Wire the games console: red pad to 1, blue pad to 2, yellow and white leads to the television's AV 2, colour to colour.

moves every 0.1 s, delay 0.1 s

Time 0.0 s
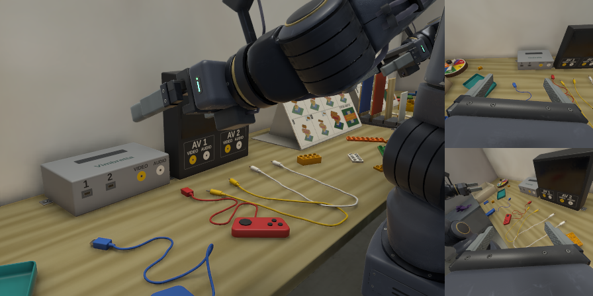C517 R586523472415542468480530593110e683462440 L484525375432539562570511570110e582456366

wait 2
L496503501
L491508504498500499500
L485513508497499497500
L480517512496499497500
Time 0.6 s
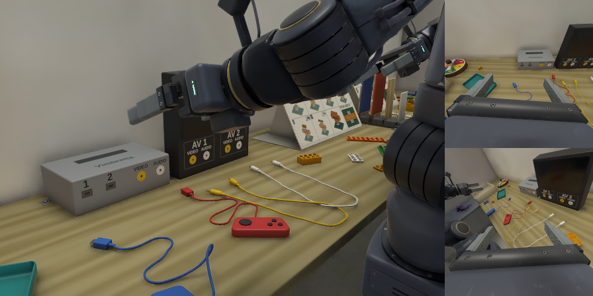C517 R586523472415542468480530593110e683462440 L482527376432541561570512570110e579456364

L476522516496499496500
L474526521495500495500
L473530527494500495500
L474533533493499495500
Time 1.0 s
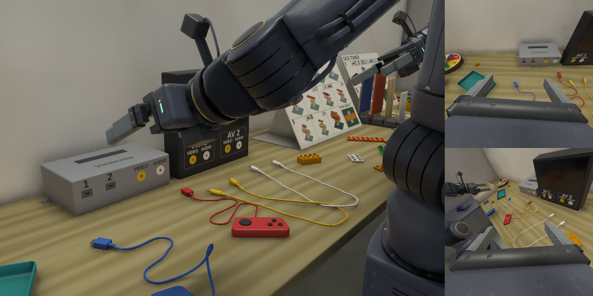C517 R586523472415542468480530593110e683462440 L471537384435550557571512570110e566457357

L478534540493500494500
L483535547494500493500
L489534550494500493500
L497533553494501492500e453519492
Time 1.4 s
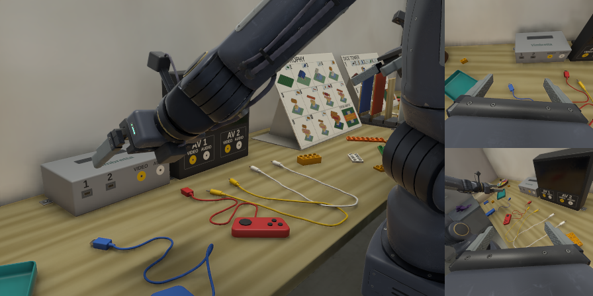C517 R585523472415542468480530593110e683462440 L462552402440561552572512569110e547463351

L505530554494501492500e453523494
L512528554494501491500e455525497
L519523552494502491500e458526503
L526521547494503490500e461526505
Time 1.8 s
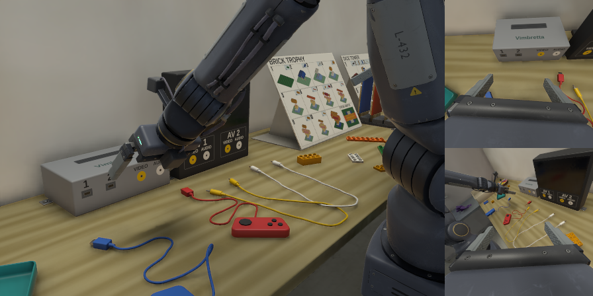C517 R585523472415542468480530593110e683462440 L464565425450572547574508567110e528473350

L527516540494503490500e466525507
L528512534494503491500e470524508
L528508528495503492500e475521508
L525505521496502493500e481518507
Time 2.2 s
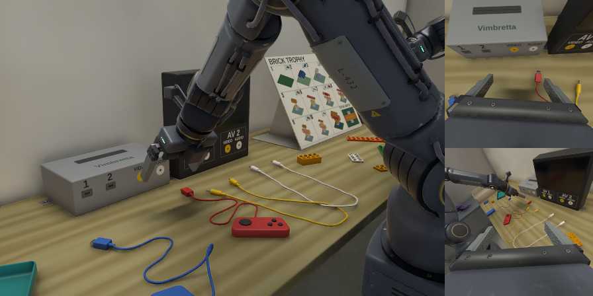C517 R585523472415542468480530593110e683461440 L476572442462583542578504563110e515483353

L521504516497502494500e485515506
L515502510498502496500e490511505
L509500505499501498500e494506503
L504500501
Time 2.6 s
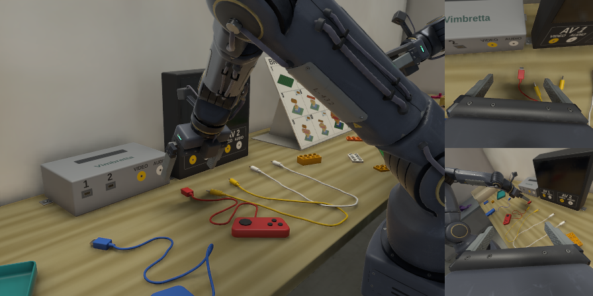C517 R585523472415542468480530593110e683461440 L483574448470587539580500560110e510488355

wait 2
R501499499
hold
L501498499
hold
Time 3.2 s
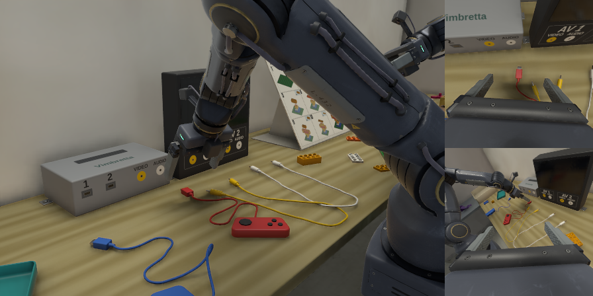C517 R585523472415542468480530593110e683461440 L484574448470587539580500561110e510488355

hold
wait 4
L501502500500500500460
L501504501500500500460
L500506501500500500460
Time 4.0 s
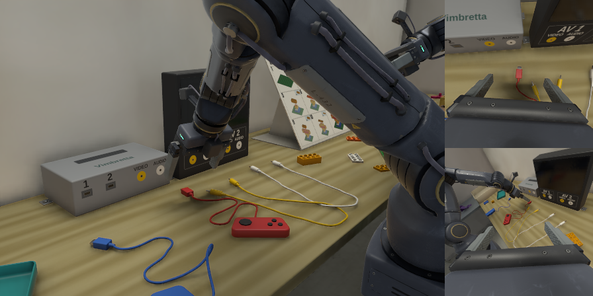C517 R585523472415542468480530593110e683461440 L484574448470587539580500561110e510488356

L499507501
L500507501500500500460
L500506501500500500460
L500506501500500500460
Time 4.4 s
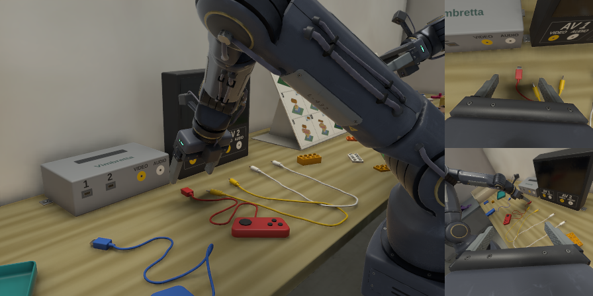C517 R585523472415542468480530593110e683461440 L483577449470587539580500561072e508490357

L500507501500500500466
L500507501
L500506501
L500507501
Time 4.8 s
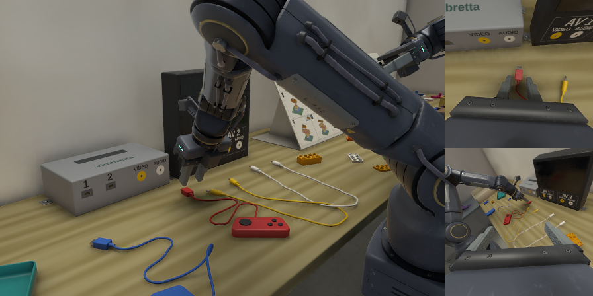C517 R585523472415542468480530593110e683461440 L483581450471587539580500561031e506492359

L499508501
L498510503
L497511505
L497511505
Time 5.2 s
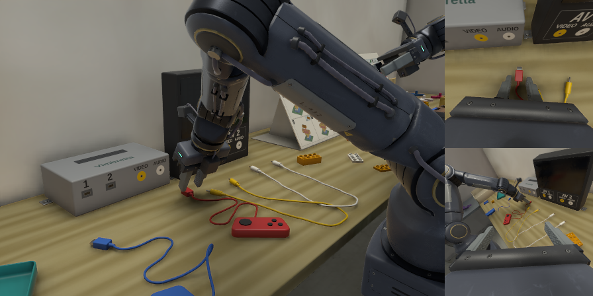C517 R585523472415542468480530593110e683461440 L482586451471587539580500561031e504495361

L497509503
L499505502
hold
hold
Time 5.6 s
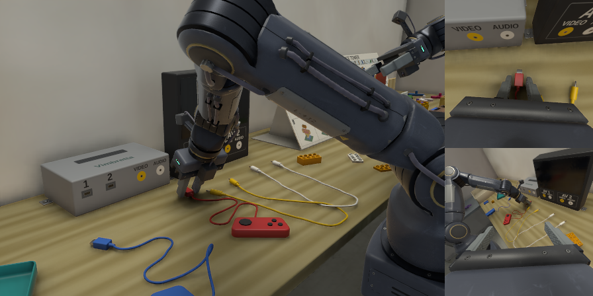C517 R585523472415542468480530593110e683461440 L481588452471587539580500561031e502497362

L501498499500500500469
hold
hold
hold
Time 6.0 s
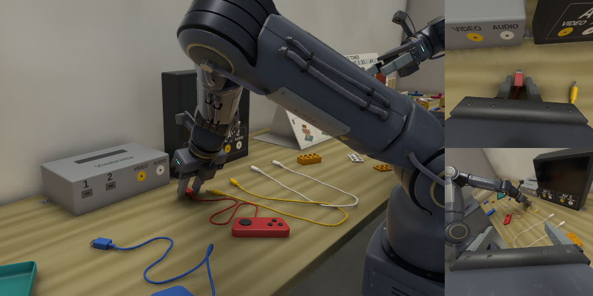C517 R585523472415542468480530593110e683461440 L481588452471587539580500561019e503497362

hold
hold
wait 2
L500494499
L499487498
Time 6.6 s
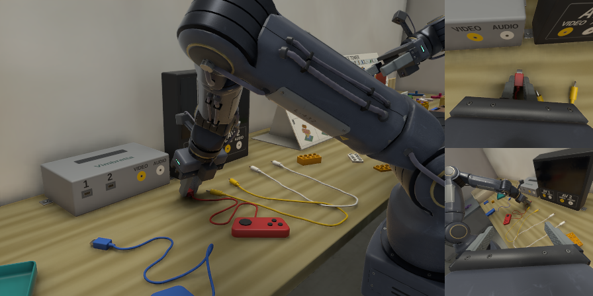C517 R585523472415542468480530593110e683461440 L481587452471587539580500561018e503496362

L491479492500499500500
L481476484500498500500
L469482473500496500500e508496477
L461491467500495500500e504503475
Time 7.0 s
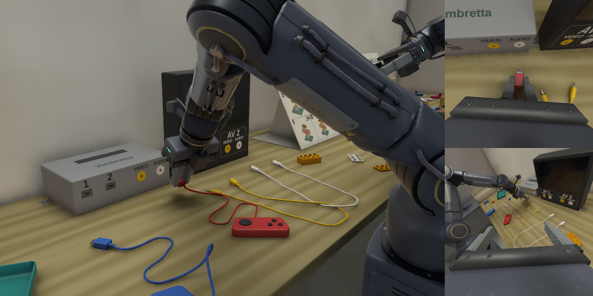C517 R586523472415542468480530593110e683462440 L473579446469587538578500563018e506493355

L457496463500495500500e502506476
L457496463500495500500e502507478
L457496463500494501500e501509480
L458496465500494501500
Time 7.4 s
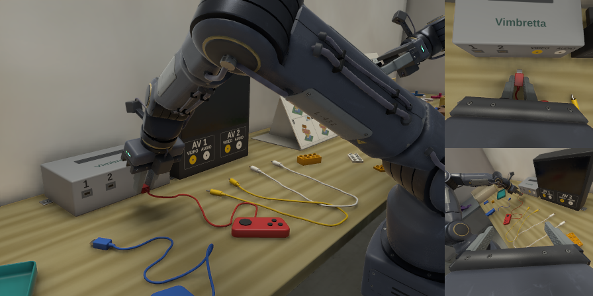C517 R585523472415542468480530593110e683462440 L454578430467587535572500569018e507496345

L460498473500495501500
L463500481500496500500
L474501494
L485502502
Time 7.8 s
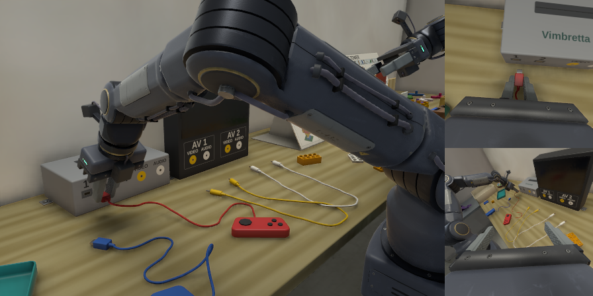C517 R585523472415542468480530593110e683461440 L439578422465587534568499573018e505502343

L495501504
hold
L501499500
hold
L501499500
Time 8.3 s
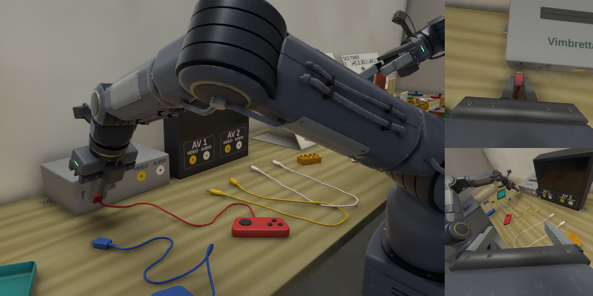C517 R585523472415542468480530593110e683462440 L437578423465587534568500573018e503503344

hold
hold
L501498500
hold
L501498500
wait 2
L499499501
L497500503500499500500
L496500505
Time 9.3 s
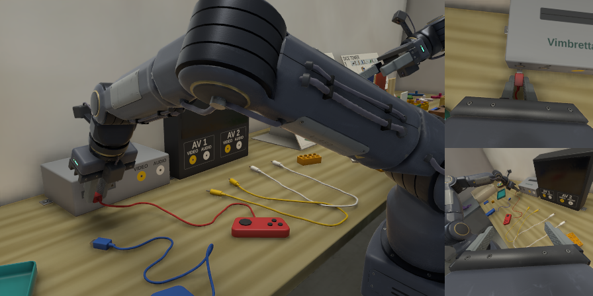C517 R585523472415542468480530593110e683461440 L437578423465587534568500573018e503504345

L496499505
L495499505500500501500
L494499506501500502500
L493499507502500502500
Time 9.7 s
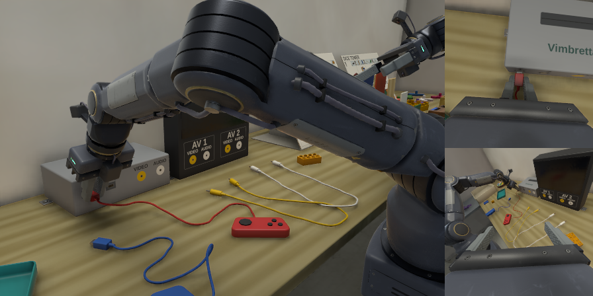C517 R586523472415542468480530593110e683461440 L435578426464587533568500574018e502505347

L493498507502500502500
L494498506
hold
hold
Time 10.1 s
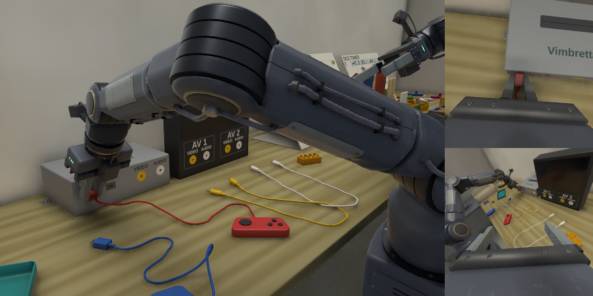C517 R586523471415542468480530593110e683461440 L434578426464587533568500573018e501506347

L496498504
L499499502501500501500
L501499500
L503499499500500500500
hold
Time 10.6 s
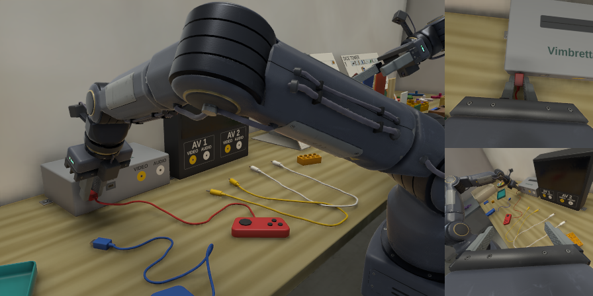C517 R585523472415542468480530593110e683461440 L434579426464587534568500573018e501505347

hold
hold
L503499499500500500513
hold
hold
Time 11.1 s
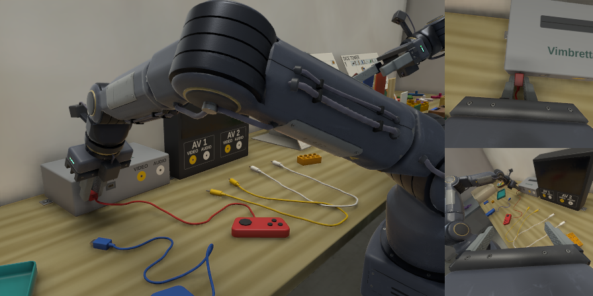C517 R585523472415542468480530593110e683462440 L434579426464587533568500574018e502505347

hold
hold
hold
hold
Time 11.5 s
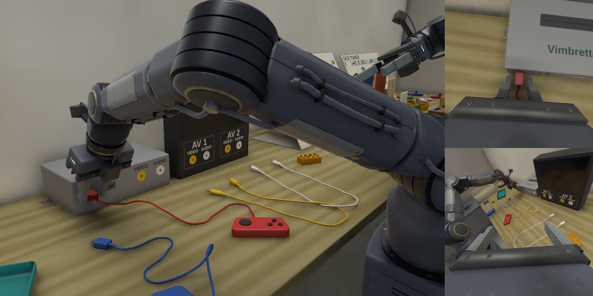C517 R585523472415542468480530593110e683462440 L435579425464587533568500574031e502505346

hold
L502494499
L504489497
L508483492
L511481487500498500500
L516485478500492500500
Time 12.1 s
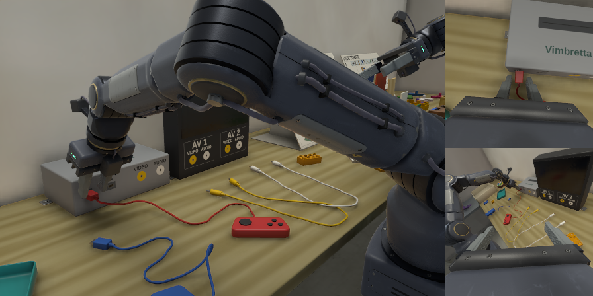C517 R585523472415542468480530593110e683461440 L437574423464587533567500574031e505500344

L521493469500487500500
L523499463500484500500
L524501462500483500500
L523502462500483500500
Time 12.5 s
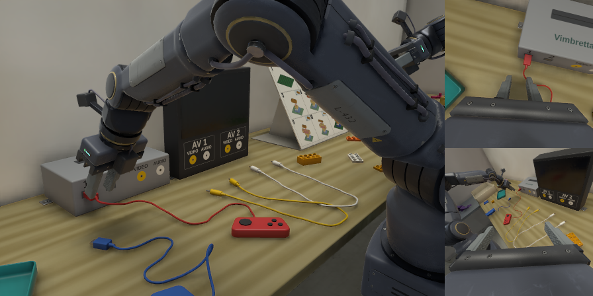C517 R585523472415542468480530593110e683461440 L445571410458587525552500586031e517487340

L522504463500483500500e527476498
L516511470500486500500e515487500
L510518480500490500500
L503518490500494500500
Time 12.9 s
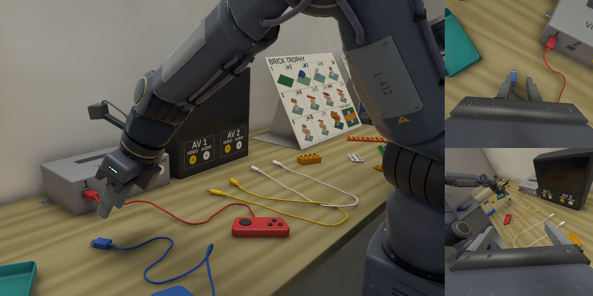C517 R586523472415542468480530593110e683462440 L453575396453587516531500595031e524480340

R501500500 L500514497
hold
hold
L501499500
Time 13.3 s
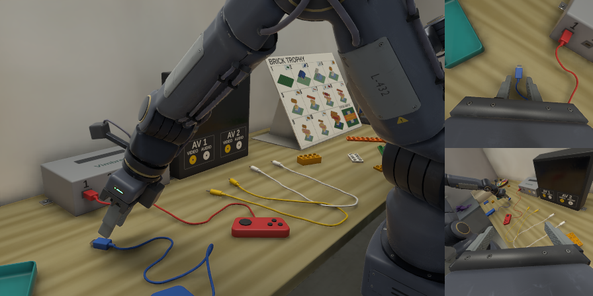C517 R585523472415542468480530593110e683462440 L453580395453587514528500596031e522481340

hold
L501500500
L499503500
L496508501
L493513502
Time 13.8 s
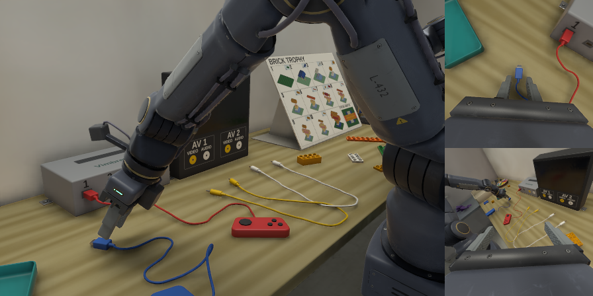C517 R586523472415542468480530593110e683462440 L452582395453587514528500596031e521483340

L491516502
L493514502
L495509501
L498504500
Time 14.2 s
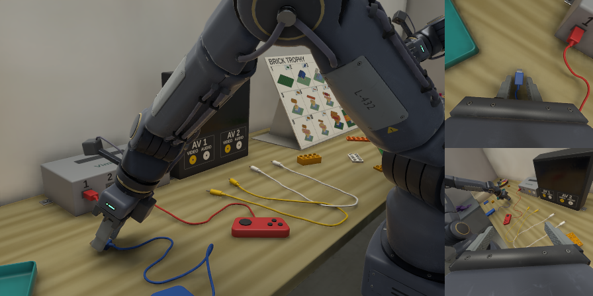C517 R585523472415542468480530593110e683462440 L449588396453587514528500596031e516488341

L500501500
hold
L501499500500500500469
hold
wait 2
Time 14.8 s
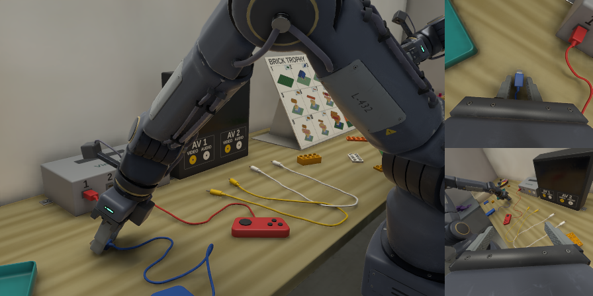C517 R585523472415542468480530593110e683462440 L449588396453587514528500596031e515488341

hold
hold
hold
hold
L501493501500501500500
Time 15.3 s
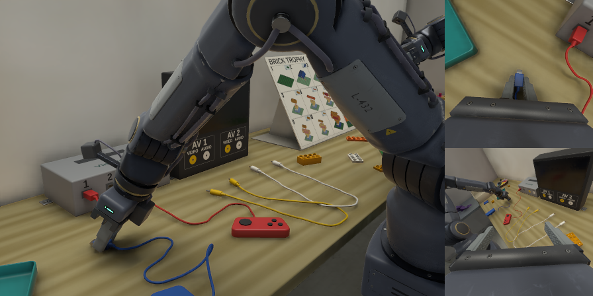C517 R585523472415542468480530593110e683462440 L449588396453587514528500596018e515488341

L502486503500503500500
L503476510500508500500
L504470519500511500500
L506471534500514501500
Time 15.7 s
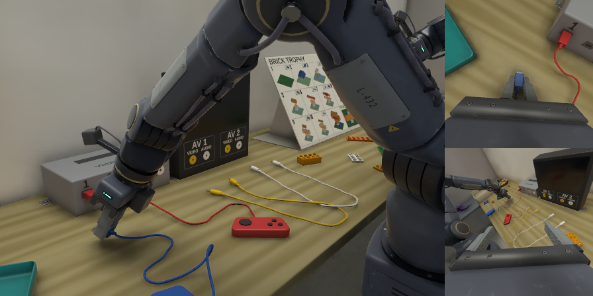C517 R585523472415542468480530593110e683462440 L449580400454587518537500593018e519485340

L508480546500516501500e491507505
L506491552500516500500
L502500552500515500500
L496506546501513500500
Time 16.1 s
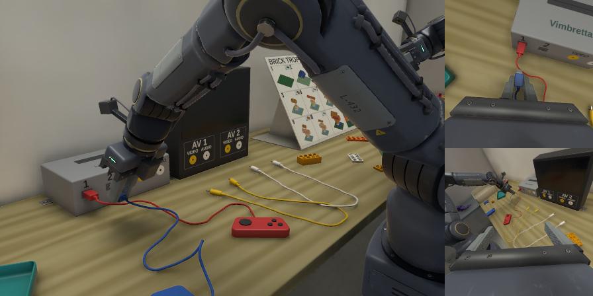C517 R585523472415542468480530593110e683462440 L451575421460587528558500582018e512490344

L490508536501511501500
L490508524501508501500
L493506513500505500500
L496502505
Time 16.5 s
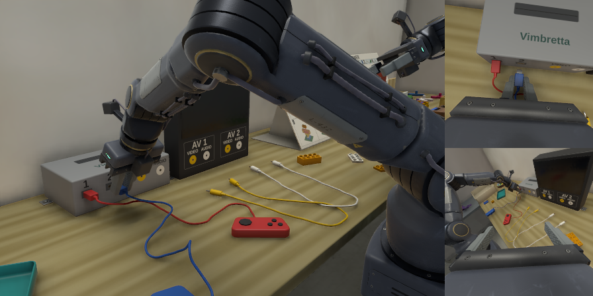C517 R585523472415542468480530593110e683462440 L447579433463587534568500574018e504499349

hold
L501499500501500501500
hold
L501499499
